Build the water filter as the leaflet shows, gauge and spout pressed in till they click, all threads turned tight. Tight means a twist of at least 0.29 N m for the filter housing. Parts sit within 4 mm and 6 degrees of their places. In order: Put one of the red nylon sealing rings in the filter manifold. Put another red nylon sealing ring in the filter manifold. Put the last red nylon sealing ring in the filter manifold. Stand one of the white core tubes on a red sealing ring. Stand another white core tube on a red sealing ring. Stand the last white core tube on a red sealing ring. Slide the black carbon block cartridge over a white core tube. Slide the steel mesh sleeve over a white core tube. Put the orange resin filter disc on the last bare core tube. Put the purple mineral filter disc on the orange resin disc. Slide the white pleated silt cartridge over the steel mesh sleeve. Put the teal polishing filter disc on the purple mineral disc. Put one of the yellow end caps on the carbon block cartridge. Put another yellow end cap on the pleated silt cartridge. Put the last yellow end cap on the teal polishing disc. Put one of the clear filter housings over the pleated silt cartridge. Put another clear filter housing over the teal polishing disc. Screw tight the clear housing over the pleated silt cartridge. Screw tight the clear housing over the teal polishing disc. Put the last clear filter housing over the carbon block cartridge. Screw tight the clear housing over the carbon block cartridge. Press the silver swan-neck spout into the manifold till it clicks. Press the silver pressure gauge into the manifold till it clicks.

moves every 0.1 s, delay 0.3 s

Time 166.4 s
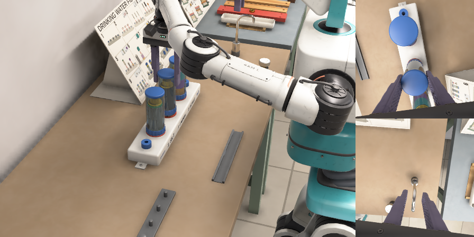C534 R560690709500600500538500593036e624639674 L494702591500600500408500539056e514643520

L498500500500557500500
L498500501500557500500
L498500501500557500500
L498500501500557500500
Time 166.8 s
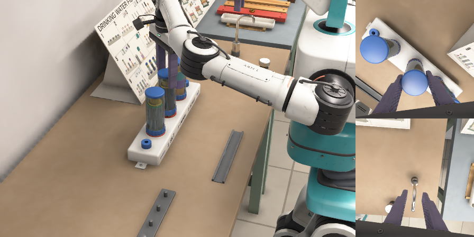C534 R560690709500600500538500593036e624639674 L494702591500600500460500592056e514644520

L498500501500557500500
L498500501500558500500
L498500501500558499500
L498500501500557499500
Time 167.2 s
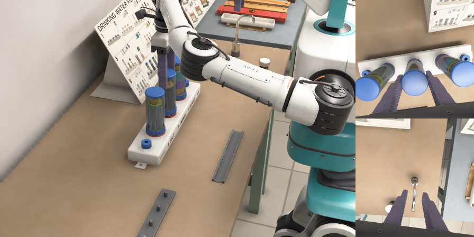C534 R560690709500600500538500593036e624639674 L494702591500600500543500590056e514644520

L499500501500557499500
L499500501500557499500
L499500501500557499500
L499500501500557499500
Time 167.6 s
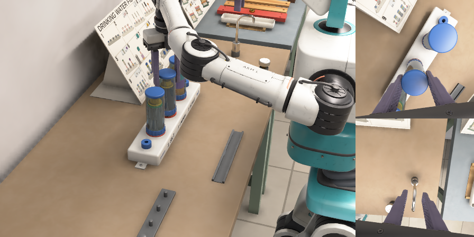C534 R560690709500600500538500593036e624639674 L494702591500600500597500526056e514645520

L499500501500557500500
L499500501500558500500
L499500501500558500500
L499500501500557500500
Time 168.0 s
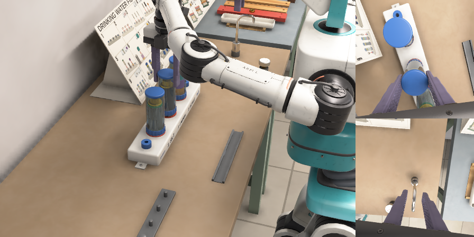C534 R560690709500600500538500593036e624639674 L494702591500600500583500444056e513645520

L499500501500557500500
L499500501500557500500
L499500501500557500500
L499500501500554500500
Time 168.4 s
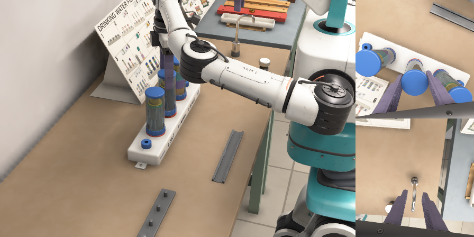C534 R560690709500600500538500593036e624639674 L494702591500600500511500401056e513645520

L499500501500534500500
hold
L499500500500502500500
hold
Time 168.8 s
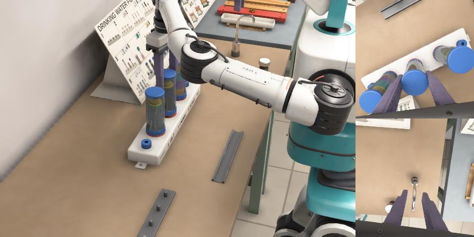C534 R560690709500600500538500593036e624639674 L494702591500600500433500426056e514646520

hold
L499500500500500500510
hold
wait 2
L500500501500496500500
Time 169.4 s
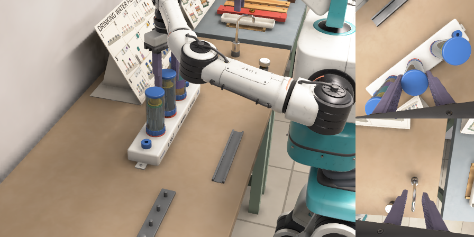C534 R560690709500600500538500593036e624639674 L494702591500600500426500433056e514646520

L501500501500477500500
L500500500500457500500
L500500499500447500500
L500500500500445500500
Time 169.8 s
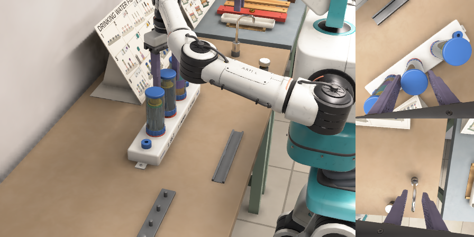C534 R560690709500600500538500593036e624639674 L493702592500600500431500428066e514646520

L500500500500445500500
L500500500500445500500
L500500500500445500500
L500500500500446499500
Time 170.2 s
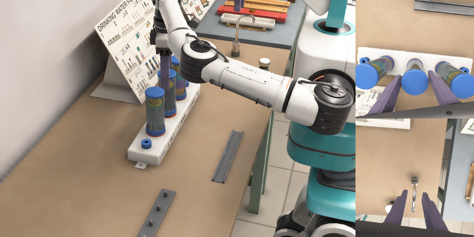C534 R560690709500600500538500593036e624639674 L493702592500600500503500400066e514645520

L500500500500446499500
L500500500500445500500
L500500500500445501500
L500500500500445500500
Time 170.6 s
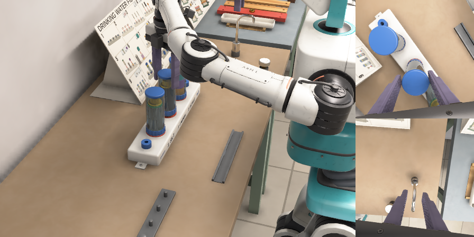C534 R560690709500600500538500593036e624639674 L493702592500600500576500435066e514645520

L500500500500445500500
L500500500500445500500
L500500500500446500500
L500500500500446500500
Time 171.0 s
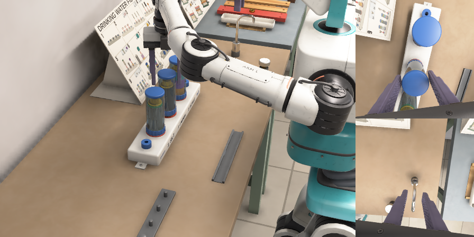C534 R560690709500600500538500593036e624639674 L493702592500600500599500513066e514645520

L500499500500445500500
L500499500500445500500
L500500500500445500500
L500500500500445500500
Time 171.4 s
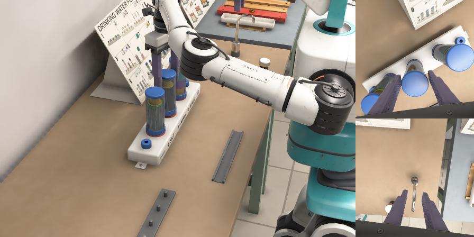C534 R560690709500600500538500593036e624639674 L493702592500600500557500582066e514644520

L500500500500445500500
L500500500499449500480
L500501500499469500500
L500500500500489500500
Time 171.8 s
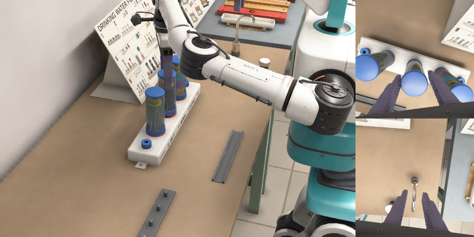C534 R560690709500600500538500593036e624639674 L493702592500600500477500597066e514643520

hold
L500500500
hold
L499500501501504500500
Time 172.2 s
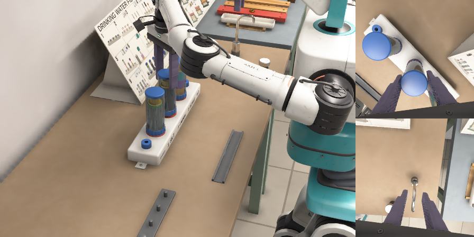C534 R560690709500600500538500593036e624639674 L494702591500600499441501581056e514643520

L499500501501524500500
L499500501501545500500
L499500501501554500500
L499500501501555500500
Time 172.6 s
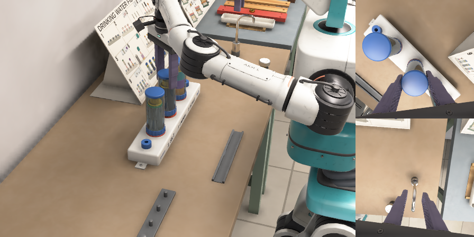C534 R560690709500600500538500593036e624639674 L494702591500600500447501585056e514643520

L499500501501555500500
L499500501501556500500
L499500501501556500500
L499500501501556499500
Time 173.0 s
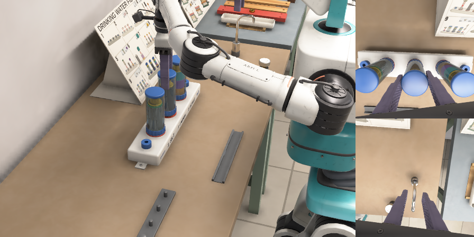C534 R560690709500600500538500593036e624639674 L494702591500600499523501597056e514643520

L499500500500556499500
L499500500500556499500
L499500500500556499500
L499500500500555499500
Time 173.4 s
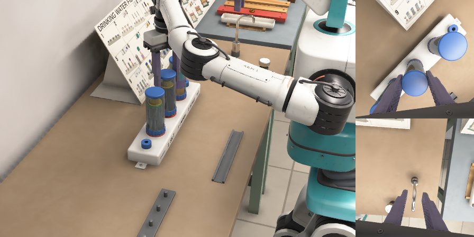C534 R560690709500600500538500593036e624639674 L494702591499600500588501547056e514644520

L499500500500555499500
L499500500500556499500
L499500500500556499500
L499500500500556499500
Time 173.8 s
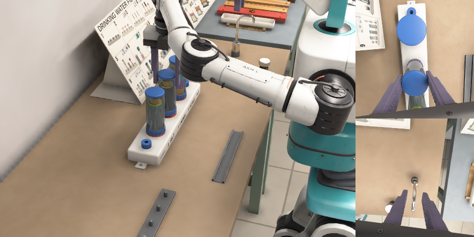C534 R560690709500600500538500593036e624639674 L494702592499600500594501467056e514645520

L499500500499556499500
L498500500499555499500
L498500500499555500500
L498500500499556500500
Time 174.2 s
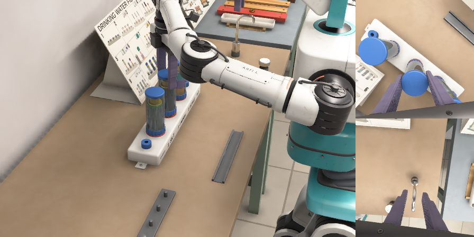C534 R560690709500600500538500593036e624639674 L494702591500600501538501407056e513645519

L498500500499556500500
L498500501499552500500
L498500501499532500500
L498500501500512501500
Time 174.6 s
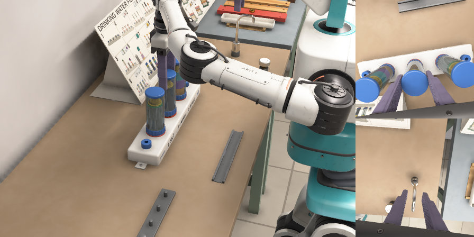C534 R560690709500600500538500593036e624639674 L494702591500600501457501410056e513646519

hold
hold
L498500501500500501510
hold
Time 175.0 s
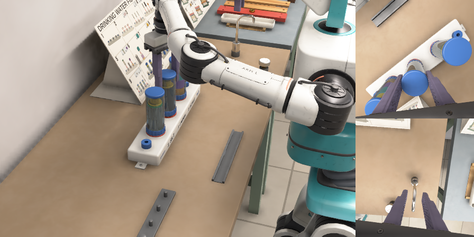C534 R560690709500600500538500593036e624639674 L494702591501600500425501433056e513646520

hold
hold
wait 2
L500500500500496500500
L500500500500477500500
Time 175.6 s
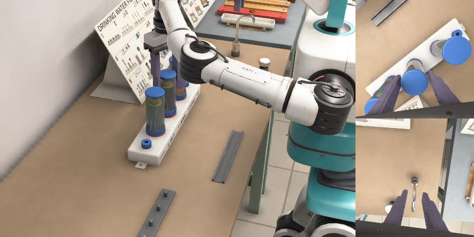C534 R560690709500600500538500593036e624639674 L493702592500600500425500433066e513646520

L500500500500457500500
L500500500500447500500
L500500500500445500500
L500500500500445500500
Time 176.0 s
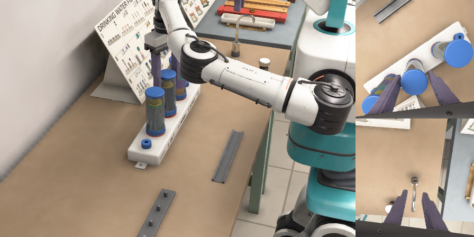C534 R560690709500600500538500593036e624639674 L493702592500600500436500423066e514646520

L500500500500445499500
L500500500500445499500
L500500500500445500500
L501500500500445500500
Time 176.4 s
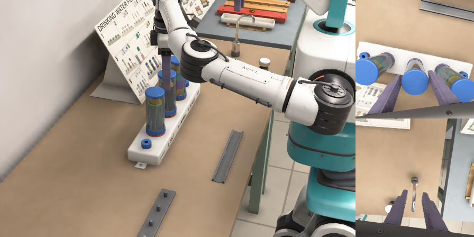C534 R560690709500600500538500593036e624639674 L493702592499600500513500401066e514645520

L500500500500445500500
L499500500500445500500
L500500500500446500500
L500500499500446500500
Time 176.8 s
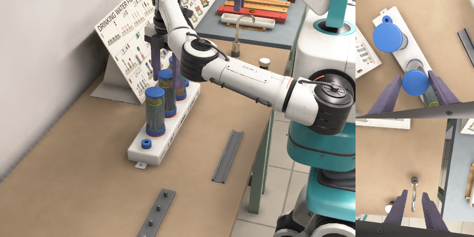C534 R560690709500600500538500593036e624639674 L493702592500600500582500443066e514645520

L500500500500445500500
L500499500500445500500
L500499500500445500500
L500500500500445500500e499503501
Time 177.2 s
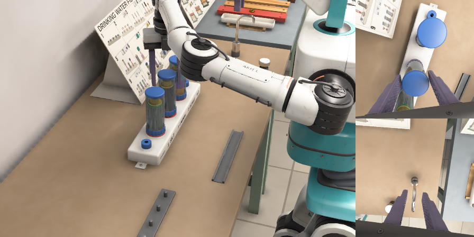C534 R560690709500600500538500593036e624639674 L493702591500600500597500523066e514644520

L500500500499445500500
L500501500499445500500
L500500500500445500500
L500500500500445500500
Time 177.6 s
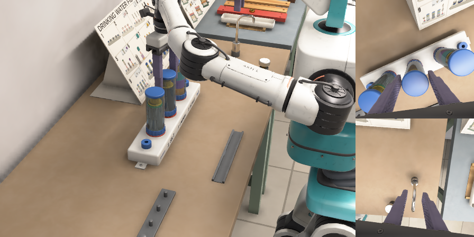C534 R560690709500600500538500593036e624639674 L493702592500600500548500588066e514644520

L500500500500449500480
L501500500500469500500
L500500500500489500500
hold
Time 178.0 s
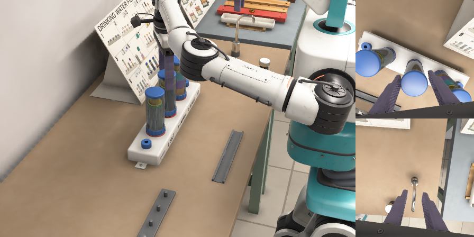C534 R560690709500600500538500593036e624639674 L493702591500600500466500594066e514644520

hold
hold
L499500501500505500500
L499500501500524500500
